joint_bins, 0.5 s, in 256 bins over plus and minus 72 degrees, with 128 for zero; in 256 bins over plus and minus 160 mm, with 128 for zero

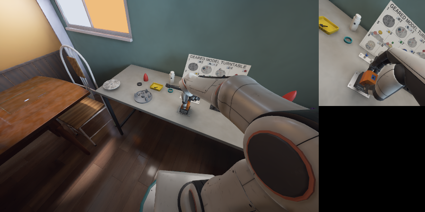R joints -9 -4 125 -47 36 49, 574 27 76, 1 -1 -100, 93 -37 1, 36, tips 21 37 176, 34 94 178, 9 95 177, -15 61 79, -31 60 72. Torso joints 369. Camera 18 163 635, 68 6 -73, 8 -100 0

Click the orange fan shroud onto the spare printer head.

128 127 127 130 130 125 78 125 94 138 130 145 132 129 144 134 128 128 128 128 128 128 129
